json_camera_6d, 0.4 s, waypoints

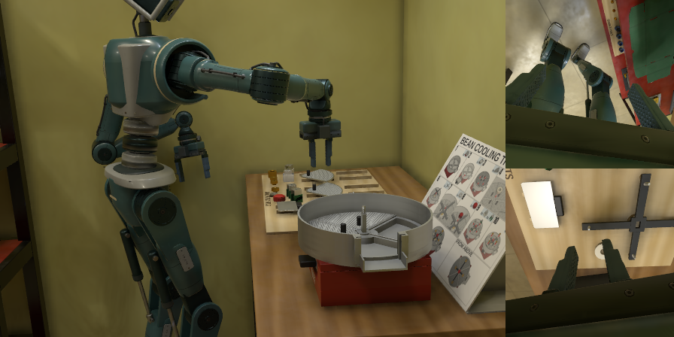R 197 -19 1652, 5 97 23, 98 -9 17, 34. L -211 30 2059, 18 98 4, 82 -13 -55, 110. Base. Camera 549, -5 -97 -24
{"right": {"position": [0.197, -0.019, 1.652], "rotation": [-0.190, -0.221, 0.957, 0.981, -0.089, 0.174], "gripper": 0.034}, "left": {"position": [-0.211, 0.030, 2.059], "rotation": [0.541, -0.127, 0.831, 0.823, -0.126, -0.554], "gripper": 0.110}, "base": [0.000, 0.000, 0.000]}

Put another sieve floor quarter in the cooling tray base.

{"right": {"position": [0.200, -0.037, 1.796], "rotation": [-0.189, -0.221, 0.957, 0.981, -0.096, 0.171], "gripper": 0.037}, "left": {"position": [-0.211, 0.030, 2.059], "rotation": [0.541, -0.126, 0.832, 0.823, -0.127, -0.554], "gripper": 0.110}, "base": [0.000, 0.000, 0.000]}
